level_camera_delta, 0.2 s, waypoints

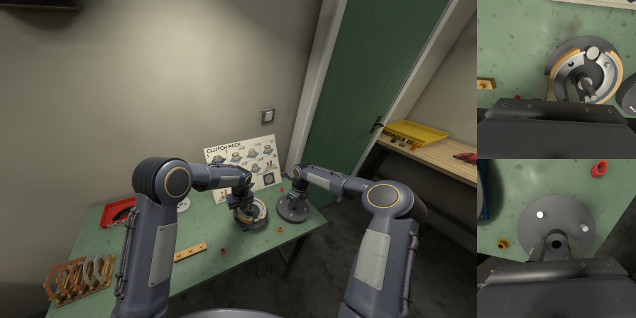R 275 660 506, 0 100 0, 70 0 71, 41. L 5 632 443, -1 100 0, 92 1 39, 29. Base. Camera 704, 0 59 80, 100 0 0

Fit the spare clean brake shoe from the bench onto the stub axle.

R500497500500500500490 L500509500500500500471 B500500500
